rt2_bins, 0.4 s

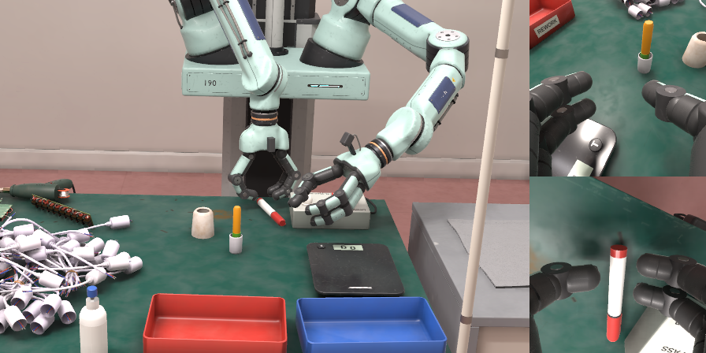R 618 -45 26, 6 3 -100, -33 94 0, 31, tips 0 -27 159, 15 26 160, -15 26 160. L 842 34 99, 41 -78 -47, -89 -46 0, 48, tips 0 36 177, 15 -35 178, -15 -35 178. Camera 2502 -143 786, -93 5 -35, 4 100 4

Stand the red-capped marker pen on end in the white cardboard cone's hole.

0 128 127 119 128 128 129 222 128 133 128 128 124 128 128 124 128 128 128 128 128 128 128 174 128 128 128 128 128 128 128 128 128
